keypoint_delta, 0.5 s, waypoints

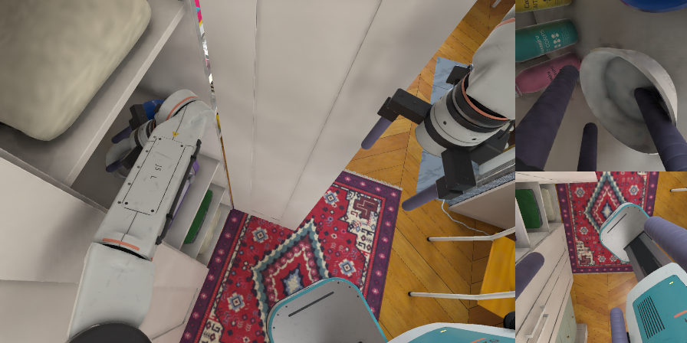R 248 417 186, 0 100 0, 91 0 42, 116. L -297 620 289, -75 67 -2, 67 75 1, 68. Camera 1779, 3 92 38, 100 -3 0

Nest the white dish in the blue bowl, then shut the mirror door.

R500500500499501500499501500 L517488558507503538504490577
